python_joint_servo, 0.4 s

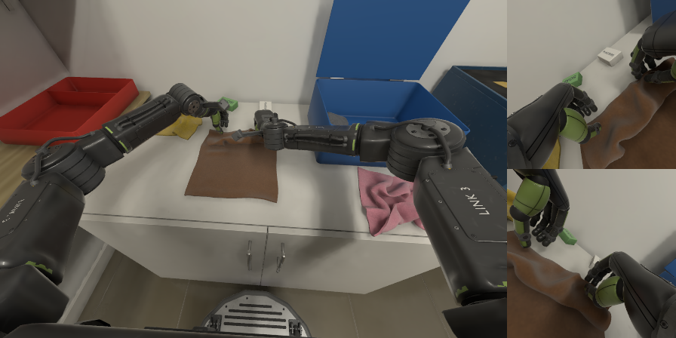R joints 88 13 -109 75 20 -49 96, 681 12 38, 46 9 -88, 87 14 47, 2, tips 18 44 121, 22 61 126, 5 60 125, -13 54 122, -27 55 109. L joints 75 31 -73 69 60 -51 30, 685 149 44, 11 -13 -99, -97 21 -14, 21, tips 15 -29 124, 21 -65 126, 4 -65 125, -12 -66 122, -28 -68 109. Torso joints 297. Base. Head 3 49. Camera 102 5 482, 66 3 -75, 5 -100 0
right.servo_j([1.536, 0.226, -1.899, 1.317, 0.341, -0.847, 1.668])
right.gripper.move(0.002)
right.move_thumb(0.018, 0.044, 0.121)
right.move_index(0.022, 0.061, 0.126)
right.move_middle(0.005, 0.060, 0.125)
right.move_ring(-0.013, 0.054, 0.122)
right.move_little(-0.027, 0.055, 0.109)
left.servo_j([1.316, 0.539, -1.279, 1.202, 1.044, -0.885, 0.527])
left.gripper.move(0.021)
left.move_thumb(0.015, -0.029, 0.124)
left.move_index(0.021, -0.065, 0.126)
left.move_middle(0.004, -0.065, 0.125)
left.move_ring(-0.012, -0.066, 0.122)
left.move_little(-0.028, -0.068, 0.109)
torso.move(0.297)
base.move(0.000, 0.000, 0.000)
head.move(0.049, 0.850)

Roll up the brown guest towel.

right.servo_j([1.536, 0.226, -1.899, 1.318, 0.340, -0.848, 1.669])
right.gripper.move(0.000)
right.move_thumb(0.020, 0.068, 0.108)
right.move_index(0.020, 0.041, 0.117)
right.move_middle(0.005, 0.049, 0.120)
right.move_little(-0.027, 0.056, 0.109)
left.servo_j([1.372, 0.435, -1.260, 0.980, 1.242, -1.065, 0.361])
left.gripper.move(0.032)
left.move_thumb(0.015, -0.023, 0.124)
left.move_index(0.021, -0.070, 0.126)
left.move_middle(0.004, -0.070, 0.125)
left.move_ring(-0.012, -0.071, 0.122)
left.move_little(-0.028, -0.073, 0.109)
head.move(0.048, 0.850)
